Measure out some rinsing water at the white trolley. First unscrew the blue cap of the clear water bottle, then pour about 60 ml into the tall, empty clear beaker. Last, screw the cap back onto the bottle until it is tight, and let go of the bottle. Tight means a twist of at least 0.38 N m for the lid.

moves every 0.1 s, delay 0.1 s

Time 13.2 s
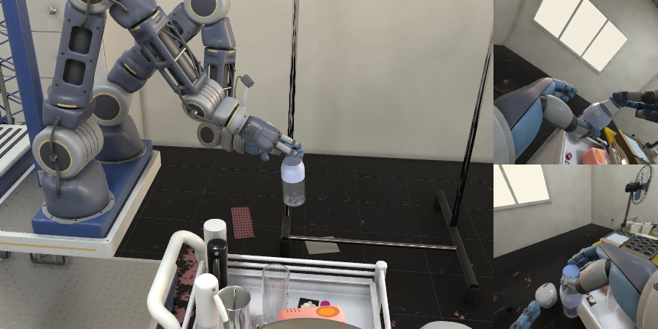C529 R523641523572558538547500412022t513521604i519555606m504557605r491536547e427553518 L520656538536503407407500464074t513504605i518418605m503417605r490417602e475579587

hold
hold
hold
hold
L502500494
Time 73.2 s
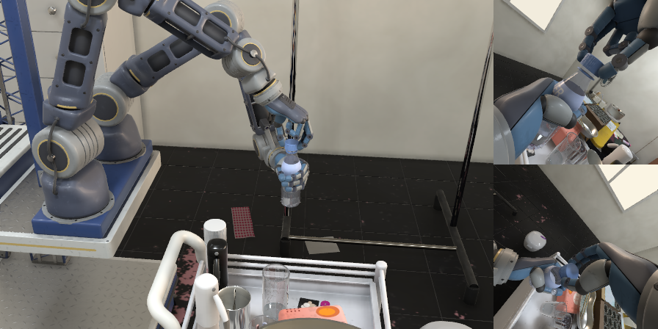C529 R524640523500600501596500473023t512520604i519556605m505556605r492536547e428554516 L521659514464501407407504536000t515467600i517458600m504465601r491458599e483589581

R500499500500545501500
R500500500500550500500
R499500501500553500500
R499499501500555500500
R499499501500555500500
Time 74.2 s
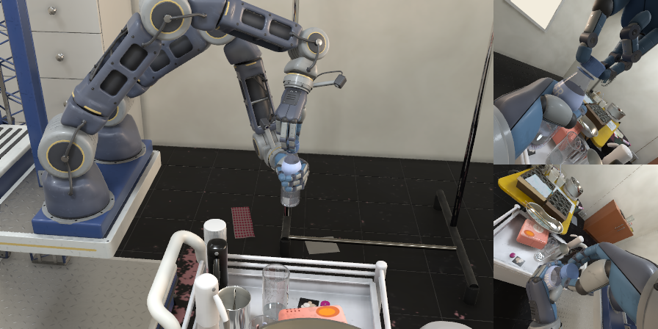C529 R524640523500600500456500410023t511521604i519556605m506557605r492536547e458570530 L521659514464501407407503536000t515467600i517458600m504465601r491458599e483589582

hold
R499499500
hold
hold
Rt508519494
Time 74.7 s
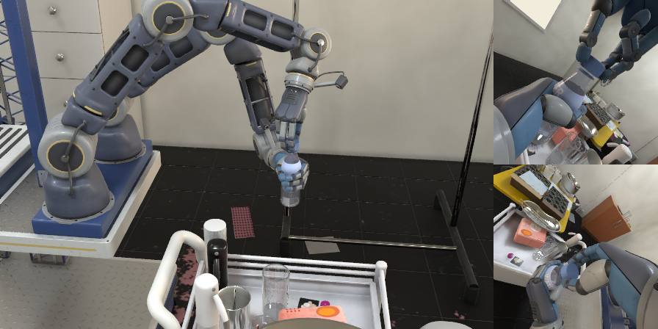C529 R524640523500600500454500411023t511521604i520556605m506557605r492536547e458570530 L521659514464501407407503536000t515467600i517458600m504465601r491458599e483589582

hold
hold
hold
hold
hold
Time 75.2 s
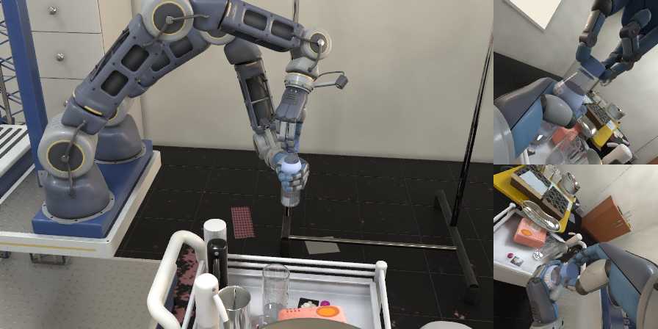C529 R524640523500600500454500411023t511521604i520556605m506557605r492536547e458570530 L521659514464501407407503536000t515467599i517458600m504465601r491458599e483589582

hold
hold
hold
hold
hold
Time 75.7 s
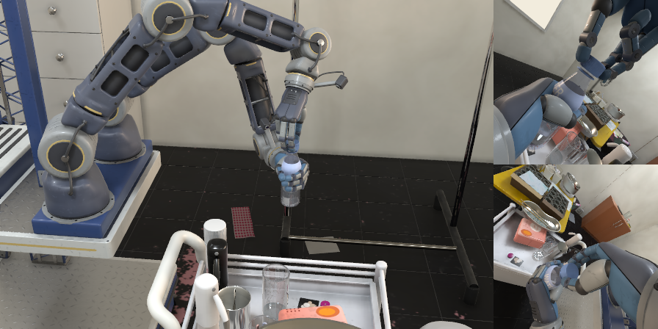C529 R524640523500600500454500411023t511521604i520556605m506557605r492536547e458570530 L521659514464501407407503536000t515467599i517458600m504465601r491458599e483589582

hold
Rt508519494i498489497m499490496
hold
R499499500500502500500t509533485i498481493m499483492r500499501 L500499499500495500500
R499499500500507500500t511546470i497472487m499475486 L502499498500487500500
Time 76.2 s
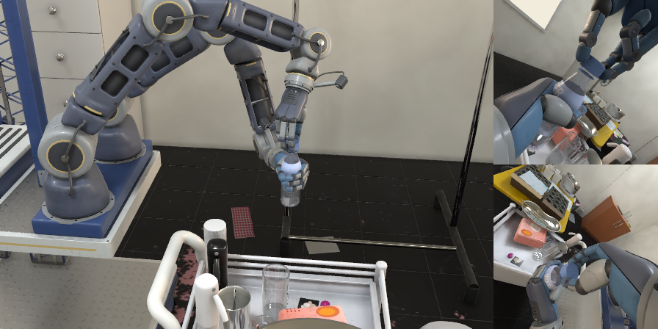C529 R524640523500600500454500411023t512521604i520556605m505557605r492536547e458570530 L521659514464501407407503536000t515467600i517458600m504465601r491458599e483589582

R499499500500510500500t511548468i496471486m498474485 L503499498500482500500
R499499500500511499500t512548467i495470485m498472485r500500499 L504499499501481500500
R498499500500511500500r500501499 L504499499501481500500
R498499500501511500500t517548466i495472486 L504499499500480500500
R498499500501509500500 L503499499500485500500e496497489
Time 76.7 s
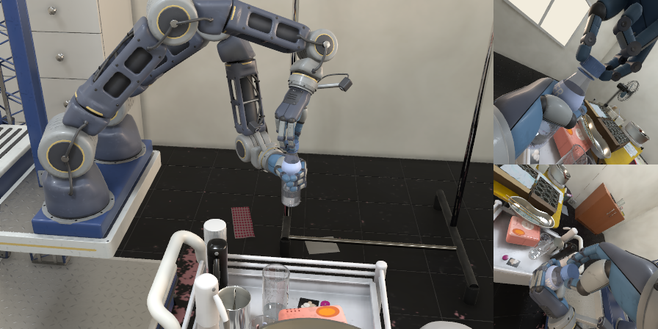C529 R524640523500600499440499420020t505523603i522553605m507557605r492536547e461573530 L524659514491501400400503509000t515467600i517458600m504465601r491458599e481586580

Rt522548465m496471483 L501499499501493501500
hold
hold
hold
hold
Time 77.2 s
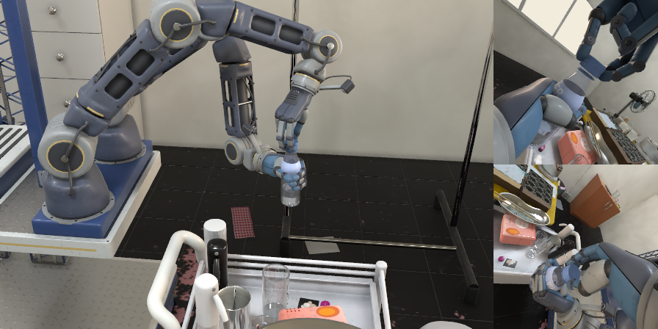C529 R524640523500600499435500424018t501523602i521551605m507557605r492536547e462574530 L525659514504501400400504496000t515467600i517458600m504465601r491458599e480585577

hold
hold
Rt524548465i495474486m497470482
hold
hold
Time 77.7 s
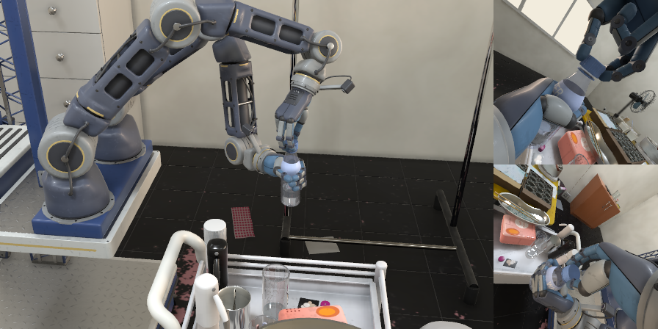C529 R524640523500600499435500424018t501523602i521551605m507557605r492536547e462574530 L525659514504501400400504496000t515467600i517458600m504465601r491458599e480585577

hold
hold
hold
hold
hold
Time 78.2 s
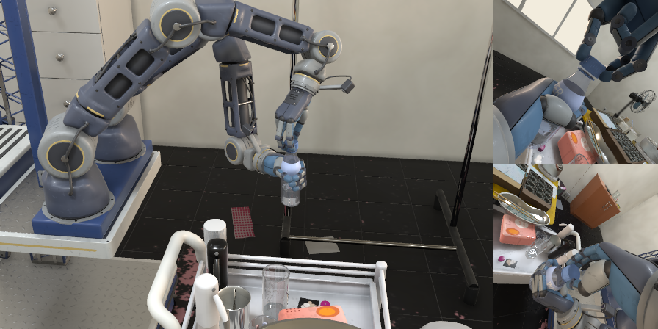C529 R524641523500600499435500424019t501523602i521551605m505557605r492536547e462574530 L525659514504501400400503496000t515467600i517458600m504465601r491458599e480585577

hold
hold
hold
hold
hold
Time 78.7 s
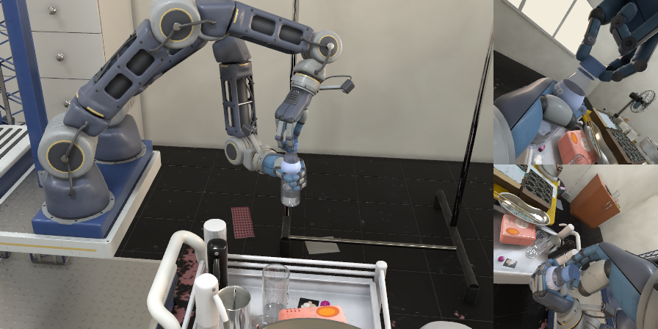C529 R524641523500600499435500424018t501523602i521551605m505557605r492536547e462574530 L525659514504501400400503496000t515467600i517458600m504465601r491458599e480585577

R498499501501507500500 L502499499500493501500
R498499502501511500500 L503499499500488501500
R498499501501509500500 L502500499500491501500
R498498501
L500499498
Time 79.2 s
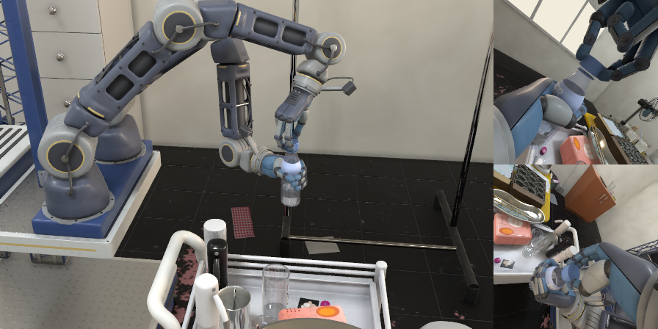C529 R524641523500600499428500431017t500524602i521551605m505556605r492536547e464575530 L526659514514500401401503486000t515467600i517458600m504465601r491458599e480585576

hold
hold
hold
hold
hold
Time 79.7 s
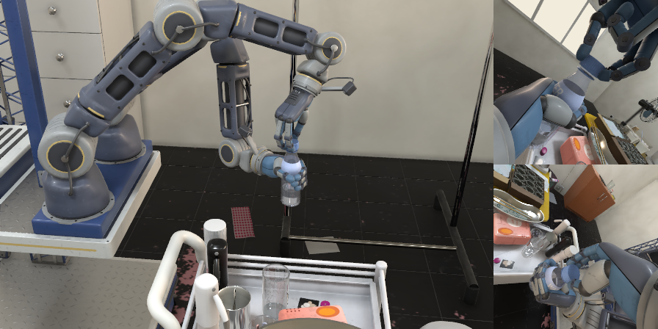C529 R524641523500600499427500431017t499524602i521551605m505556605r492536547e464575530 L526659514514500401401503486000t515467600i517458600m504465601r491458599e480585576

hold
hold
hold
hold
hold
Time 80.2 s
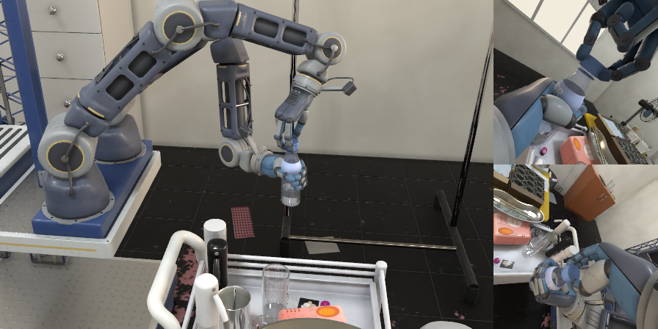C529 R524641523500600499427500431017t499524602i521551605m505556605r492536547e464575530 L526659514514500401401503486000t515467600i517458600m504465601r491458599e480585576

hold
hold
hold
hold
Ri495473485
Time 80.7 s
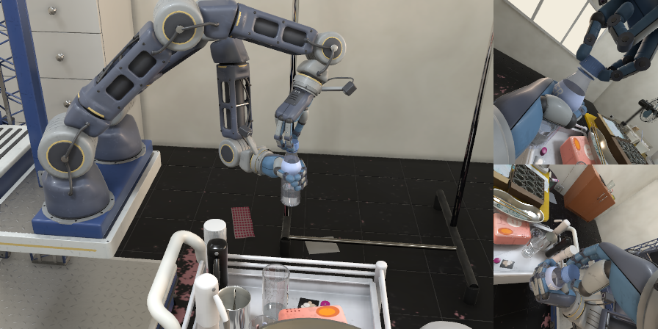C529 R524641523500600499427500431017t499524602i521551605m505556605r492536547e464575530 L526659514514500401401503486000t515467600i517458600m504465601r491458599e480585576

hold
hold
hold
L500499498501498500500
hold
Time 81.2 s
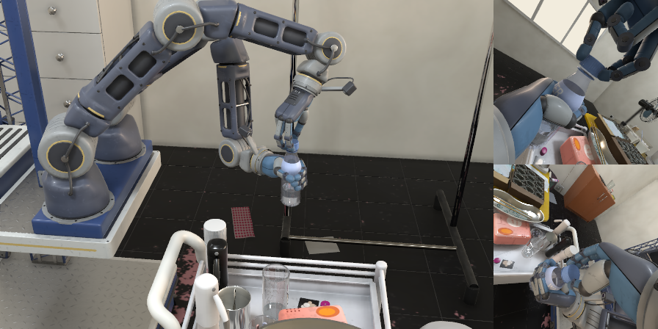C529 R524641523500600499427500431017t499524602i521551605m505556605r492536547e464575530 L526659514514500401401503486000t515467600i517458600m504465601r491458599e480585576

hold
L500500498500499501500
hold
R498498501501505500500 L500499498500494501500
R498498501501513500500 L502499499500487501500
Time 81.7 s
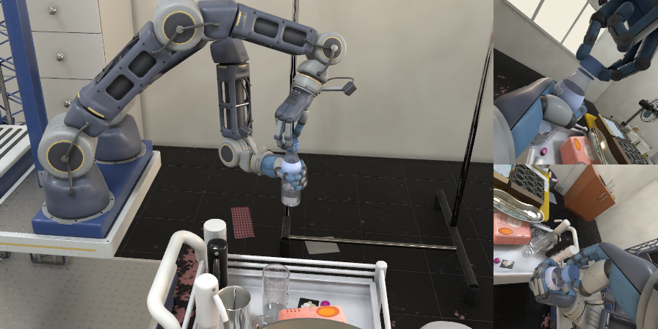C529 R524641523500600499427500431017t499524602i521551605m505556605r492536547e464575530 L526659514514501401401503486000t515467600i517458600m504465601r491458599e479585576

R498498501501514500500 L502500499500486500500
R498499502501508500500
Lt506462473i500514493m501509495
L500500497501498501500
hold
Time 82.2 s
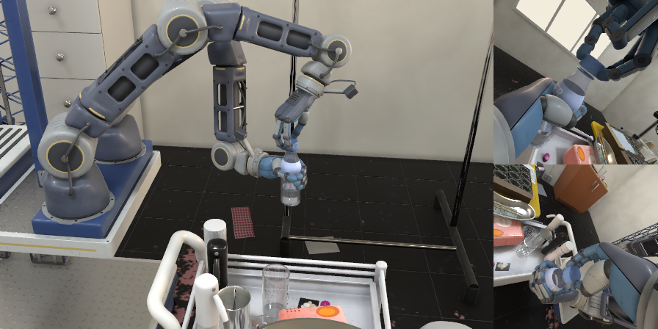C529 R524641523500600499419499442014t494526600i521548604m505556605r492536547e466577530 L527659515527500404404504473000t515467599i517458600m504465601r491458599e479585573

L500499497
hold
Ri496477486m499471481
hold
hold
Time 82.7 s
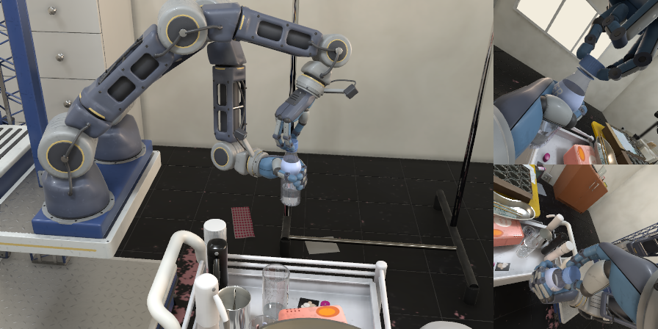C529 R524641523500600499418499442013t494526600i520548604m505556605r492536547e466577529 L527659515528501404404504472000t515467599i517458600m504465602r491458599e479585573

hold
hold
hold
hold
hold
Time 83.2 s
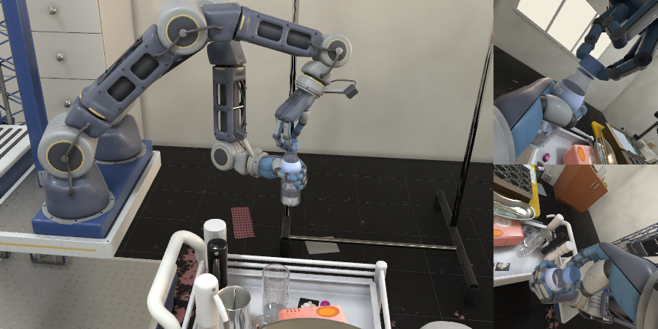C529 R524641523500600499418499442014t494525600i520548604m505556605r492536547e466577529 L527659515528500404404504472000t515467599i517458600m504465602r491458599e479585573

hold
hold
hold
hold
hold
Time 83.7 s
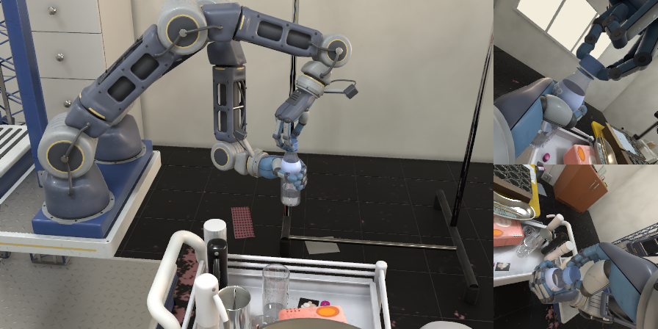C529 R524641523500600499418499442014t494525600i520548604m505556605r492536547e466577529 L527659515528500404404504472000t515467599i517458600m504465602r491458599e479585573

hold
hold
hold
hold
hold
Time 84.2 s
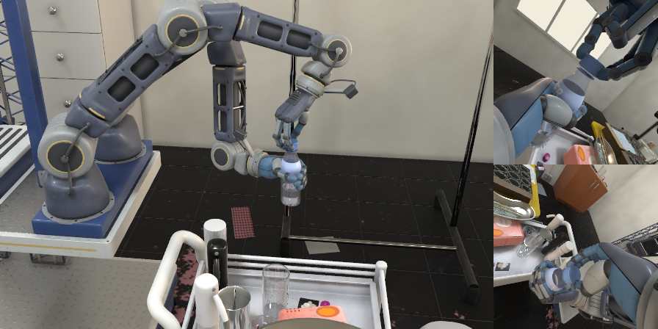C529 R524641523500600499418499442014t494525600i520548604m505556605r492536547e466577529 L527659515528500404404504472000t515467599i517458600m504465602r491458599e479585573

hold
hold
hold
hold
hold
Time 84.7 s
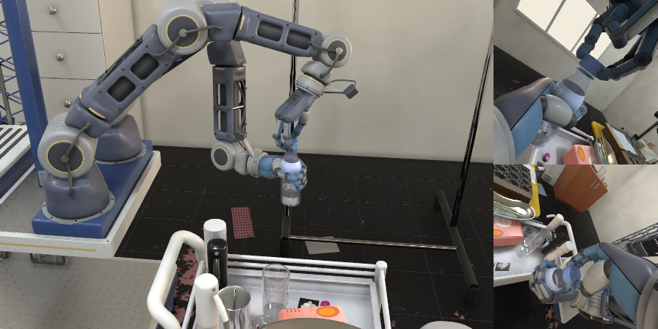C529 R524641523500600499418499442014t494525600i520548604m505556605r492536547e466577529 L527659515528500404404504472000t515467599i517458600m504465602r491458599e479585573

hold
hold
Lm501510494
hold
hold
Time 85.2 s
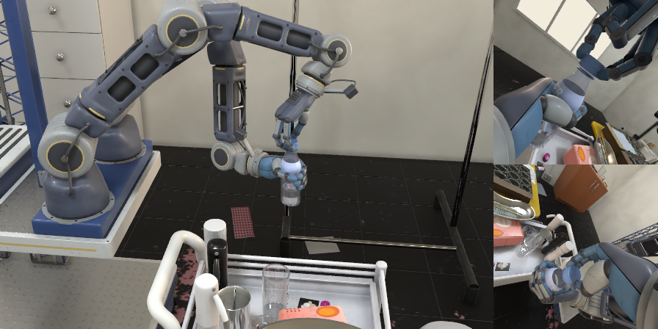C529 R524641523500600499418499442014t494525600i520548604m505556605r492536547e466577529 L527659515528500404404504472000t515467599i517458600m504465602r491458599e479585573

hold
hold
hold
hold
hold
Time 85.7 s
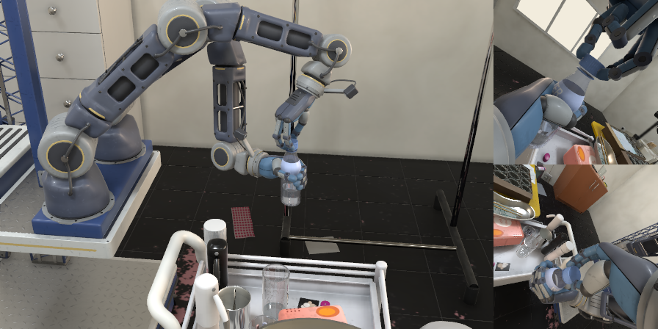C529 R524641523500600499418499442014t494525600i520548604m505556605r492536547e466577529 L527659515528500404404504472000t515467599i517458600m504465601r491458599e479585573

hold
hold
hold
hold
hold
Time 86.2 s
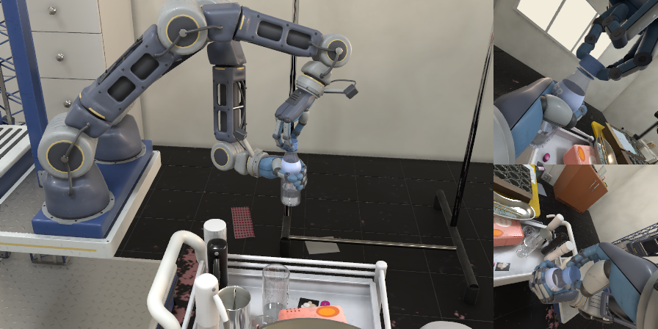C529 R524641523500600499418499442014t494525600i520548604m505556605r492536547e466577529 L527659515528500404404504472000t515467599i517458600m504465601r491458599e479585573

hold
hold
hold
hold
hold
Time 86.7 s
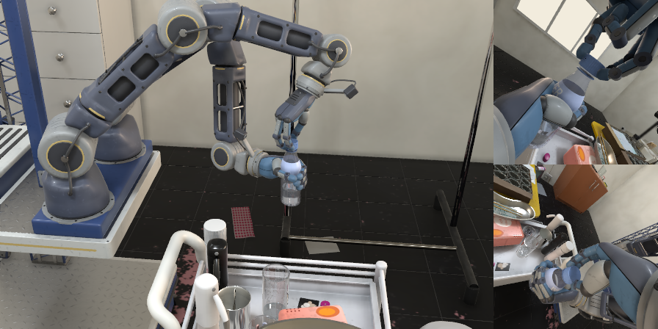C529 R524641523500600499418499442014t494525600i520548604m505556605r492536547e466577529 L527659515528500404404504472000t515467599i517458600m504465601r491458599e479585573

hold
hold
hold
hold
hold
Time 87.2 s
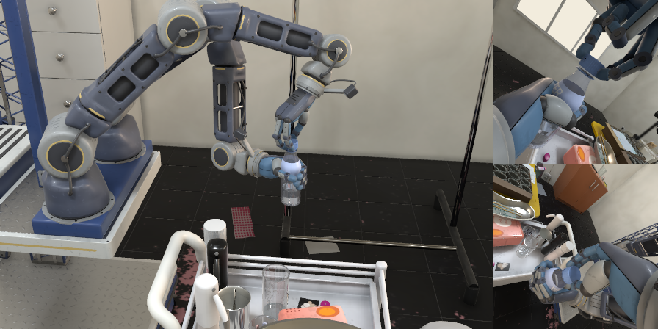C529 R524641523500600499418499442014t494525600i520548604m505556605r492536547e466577529 L527659515528500404404504472000t515467599i517458600m504465601r491458599e479585573

hold
hold
hold
hold
hold
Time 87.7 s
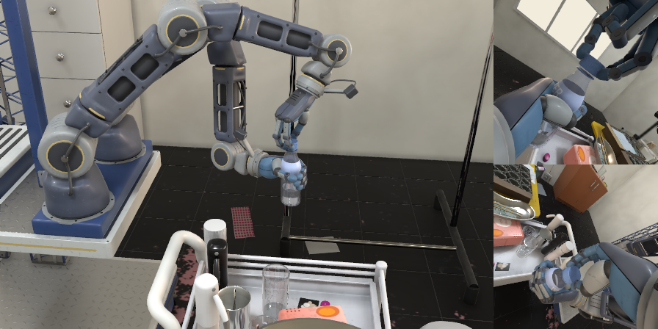C529 R524641523500600499418499442014t494525600i520548604m505556605r492536547e466577529 L527659515528500404404504472000t515467599i517458600m504465601r491458599e479585573

hold
hold
hold
hold
hold
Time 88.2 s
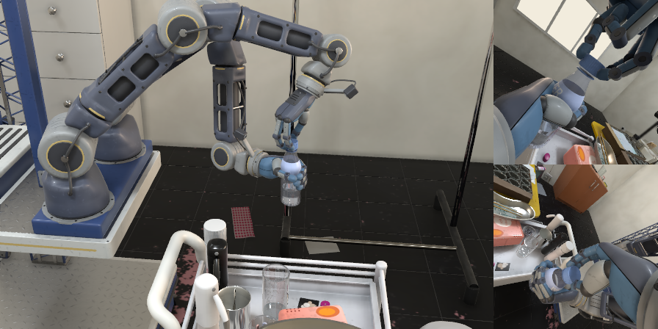C529 R524641523500600499418499442014t494525600i520548604m505556605r492536547e466577529 L527659515528500404404504472000t515467599i517458600m504465601r491458599e479585573

hold
hold
hold
hold
Rt525537483i496483492m499478489
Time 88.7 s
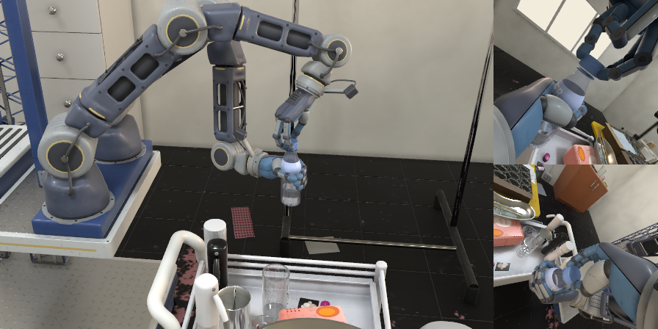C529 R524641523500600499418499442014t494525600i520548604m505556605r492536547e466577529 L527659515528500404404504472000t515467599i517458600m504465601r491458599e479585573

Rt508512499i499495498m500493498
Rt500498500i499502500m500501500
Rt500496500i498504501m499503500
Rt502494500i499506500m499504499
Rt511481502i499519500m499518499r500499504
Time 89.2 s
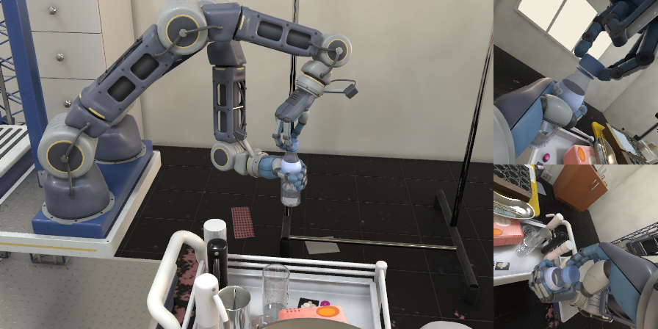C529 R524640523500600499418500443019t493523600i522550604m506559605r492536547e466577529 L527659514529500404404503471000t515467599i517458600m504465601r491458599e479585573

R499499501t514482503i498524499m499517500
Rt513489503i497520499m500509500r500499504
Rt509498502i499506500m500499500r500499504
Rt505501501i500498501r500499504
R499499500500499499500t503501500r500499503
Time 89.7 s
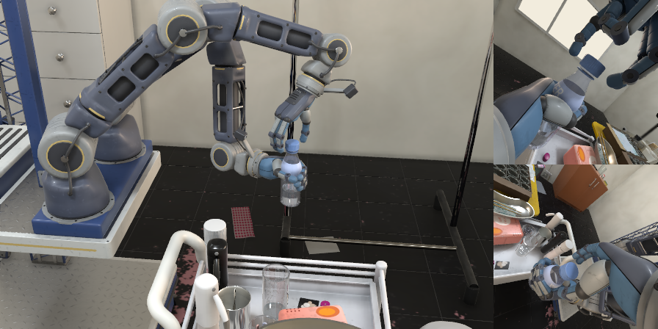C529 R524640523500600500418500443056t509506604i520576604m505574605r492535552e466577529 L527659514529501404404503471000t515467599i517458600m504465601r491458599e479585572

R499499500502497497500r500499502
R498499499504494495500t501500500
R498498499505490492500
R498498499506487490500
R497498498506486489500e478481490
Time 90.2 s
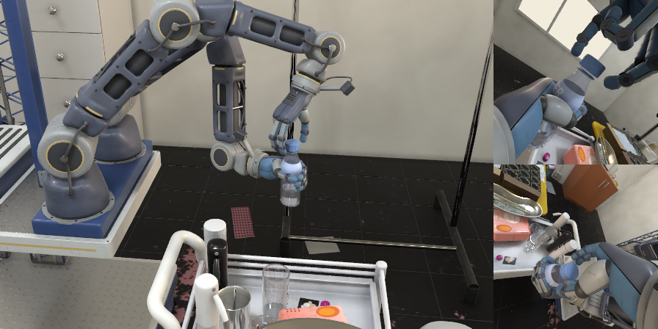C529 R524640523507600505424509436053t512507604i520572605m505572605r492534555e461573528 L527659514529501404404503471000t515467599i517458600m504465601r491458599e479585572

R498499498505486489500
R498499499505486490500
R498499499504486490500
R498499499504486490500
R498499499503485490500
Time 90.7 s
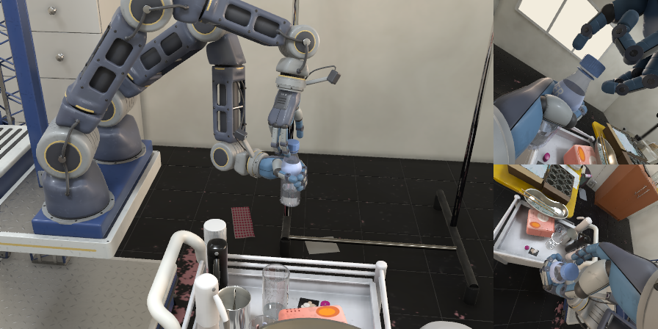C529 R524640523523595519447529420053t512507604i520572605m505572605r492533555e449563524 L527659514529501404404503471000t515467599i517458600m504465601r491458599e479585572

R498499499503485490500
R498499499503485490500
R499499499502485490500
R499499500501485489500
R498499499501486489500
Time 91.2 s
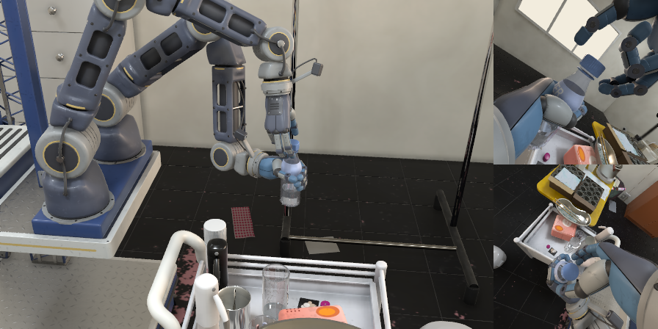C529 R524640523533589532478540411053t512507604i520572605m505572605r492533555e437557521 L527659514529501404404503471000t515467599i517458600m504465601r491458599e479585572

R498499499501486490500
R499500499500485490500
R499500499500485490500
R499499499500485490500
R499500499500485489500
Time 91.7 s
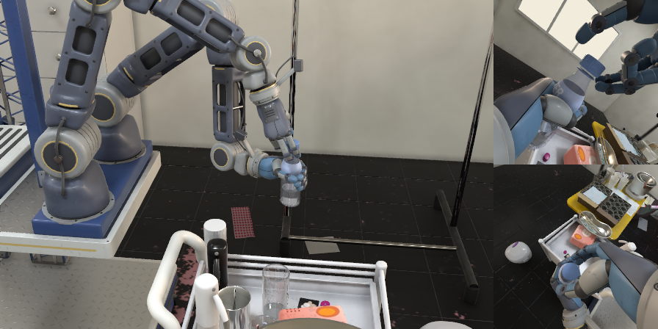C529 R524640523539581543511543410053t512507604i520572605m505572605r492533555e428554520 L527659514529501404404503471000t515467599i517458600m504465601r491458599e479585572

R499500499500486489500
R499500499499486489500
R499500499499485489500
R499500499499486490500
R499500499499488490500
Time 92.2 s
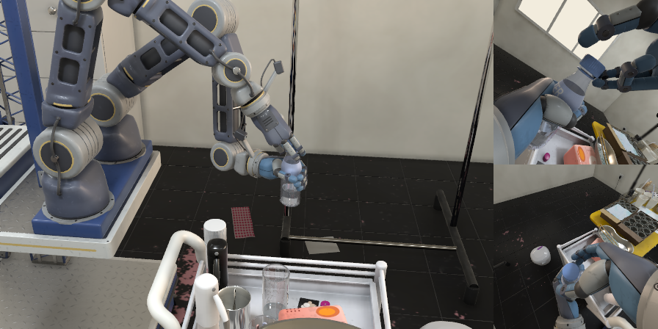C529 R524640523541573554544536418053t512507604i520572605m505572605r492533555e423553517 L527659514529501404404503471000t515467599i517458600m504465601r491458599e479585572

R499500500499489491500
R499501499499489491500
R499501499499488490500
R499500499499487489500e502504471
R499499499498487488500
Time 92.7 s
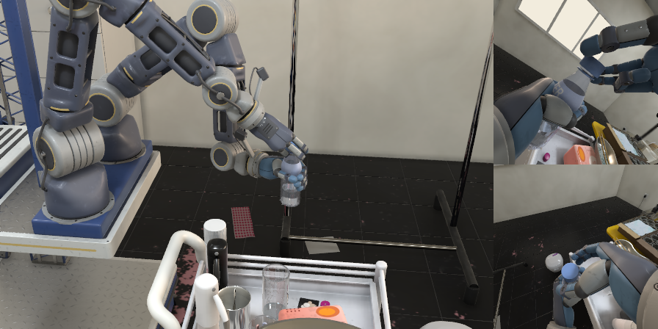C529 R524641522541567562567524430053t512507604i520572605m505572605r492533555e423554507 L527659514529501404404503471000t515467599i517458600m504465601r491458599e479585572

R499500500499487487500e504507471
R500501500499487487500
R500500499499488488500
R499500500499490490500
R499500500500494493500
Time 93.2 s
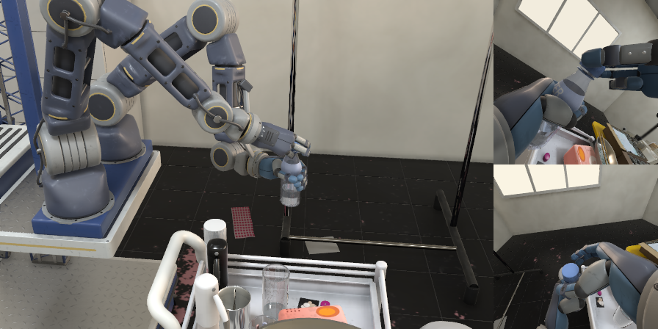C529 R524641522539560570585505448053t512507604i520572605m505572605r492533555e425557492 L527659514529501404404503471000t515467599i517458600m504465601r491458599e479585572

R499499500500497497500
hold
R499499500
hold
hold
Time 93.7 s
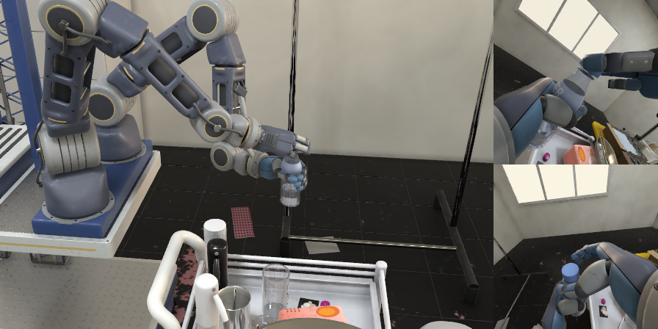C529 R524641522539558572588499453053t512507604i520572605m505572605r492533555e426559488 L527659514529501404404503471000t515467599i517458600m504465601r491458599e479585572

hold
hold
hold
hold
hold
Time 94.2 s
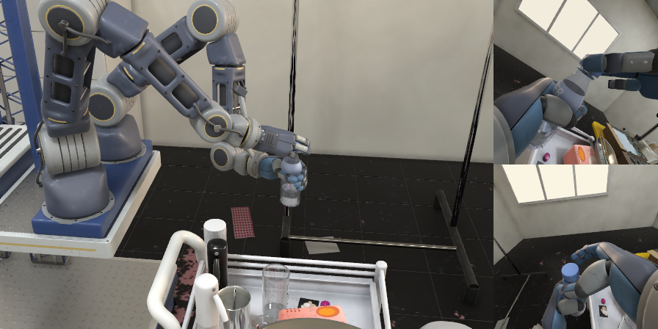C529 R524641522539558572588499453053t512507604i520572605m505572605r492533555e426559488 L527659514529501404404503471000t515467599i517458600m504465601r491458599e479585572

hold
hold
hold
hold
hold
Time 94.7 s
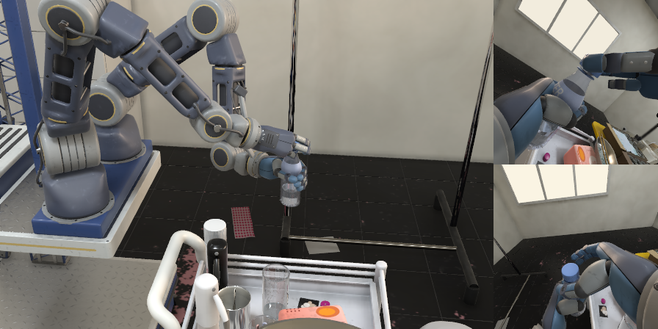C529 R524641522539558572588499453053t512507604i520572605m505572605r492533555e426559488 L527659514529501404404503471000t515467599i517458600m504465601r491458599e479585572

hold
hold
hold
hold
hold
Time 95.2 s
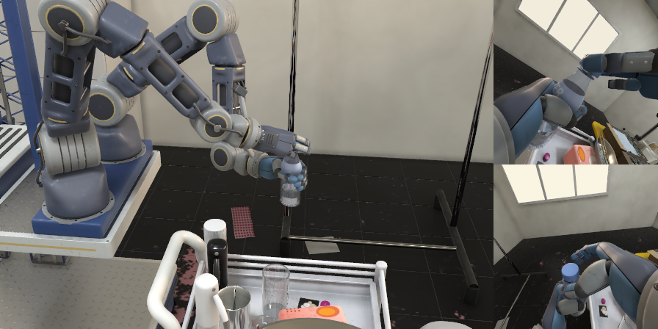C529 R524641522539558572588499453053t512507604i520572605m505572605r492533555e426559488 L527659514529501404404503471000t515467599i517458600m504465601r491458599e479585572

hold
hold
hold
hold
hold
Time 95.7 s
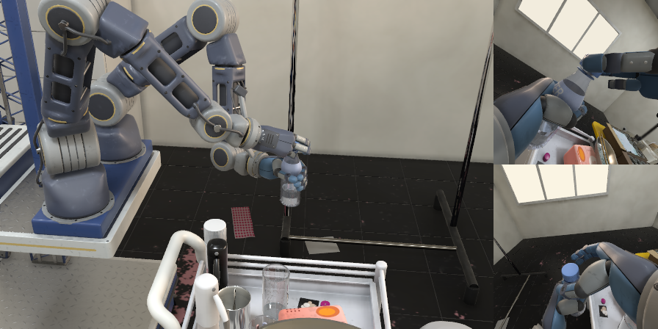C529 R524641522539558572588499453053t512507604i520572605m505572605r492533555e426559488 L527659514529501404404503471000t515467599i517458600m504465601r491458599e479585572

Li500513494r500502500
hold
hold
hold
Lt505462473m501510494r500503499
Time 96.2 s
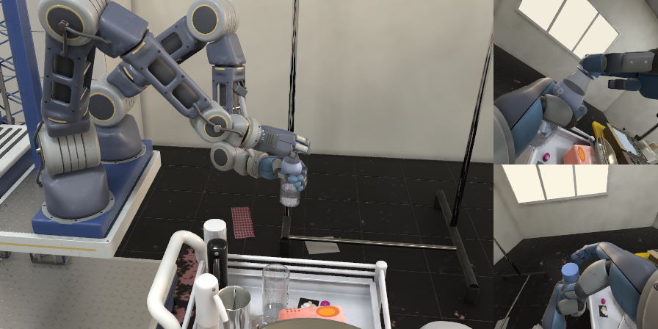C529 R524641522539558572588499453053t512507604i520572605m505572605r492533555e426559488 L527659514529501404404503471000t515467599i516458600m504465601r491459599e479585572

hold
hold
hold
hold
hold
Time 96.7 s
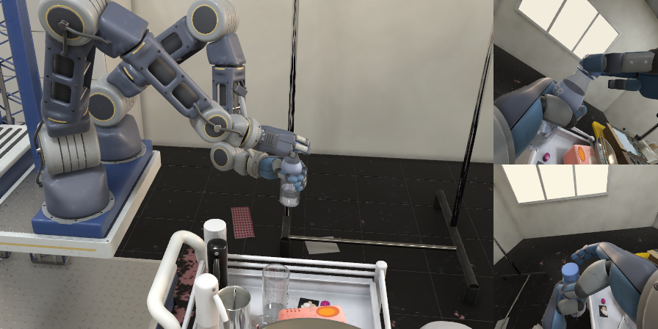C529 R524641522539558572588499453053t512507604i520572605m505572605r492533555e426559488 L527659514529501404404503471000t515467599i516458600m504466601r490460599e479585572

hold
hold
hold
hold
hold
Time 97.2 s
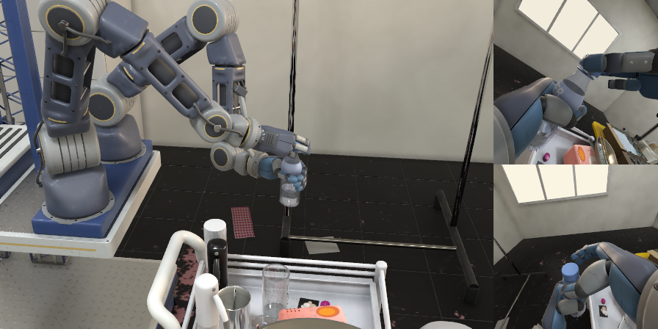C529 R524641522539558572588499453053t512507604i520572605m505572605r492533555e426559488 L527659514529501404404503471000t515467599i516458600m504466601r490460599e479585572

hold
hold
hold
hold
hold
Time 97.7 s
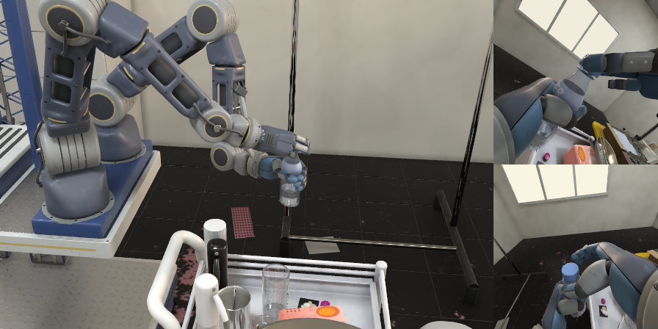C529 R524641522539558572588499453053t512507604i520572605m505572605r492533555e426559488 L527659514529501404404503471000t515467599i516458600m504466601r490460599e479585572

hold
hold
hold
hold
hold
